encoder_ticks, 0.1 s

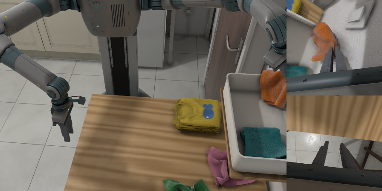R joints 102 28 -119 97 90 -63 -18, 658 -151 132, 13 -1 -99, 99 -7 13, 37. L joints 124 45 -121 46 82 -111 -161, 623 685 473, -22 43 -88, -44 76 48, 8. Torso joints 725. Base. Camera 1388 198 1184, -68 -2 -74, -2 100 -1
3204,2369,697,3153,3071,1331,1844,37,3453,2563,676,2577,2981,780,213,8,725,0,0,2048

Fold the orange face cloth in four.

3205,2369,697,3153,3071,1330,1844,37,3446,2563,680,2596,3002,789,244,5,725,0,0,2048
